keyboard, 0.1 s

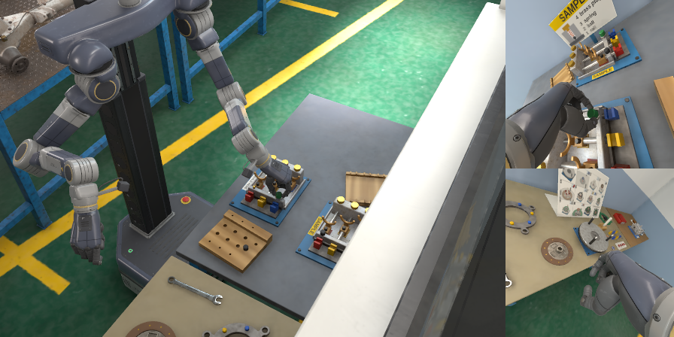R -425 1137 806, 0 100 0, 9 0 -100, 10, tips 18 29 106, 18 65 108, 6 43 74, -10 40 66, -21 39 59. L 67 1290 1156, 0 100 1, -98 0 21, 4, tips 14 -33 123, 17 -62 124, 6 -43 69, -10 -40 61, -21 -40 56. Base. Camera 1358, -1 71 70, 100 2 0

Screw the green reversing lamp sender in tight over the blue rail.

L> e10 x4 middle 0 0 -1
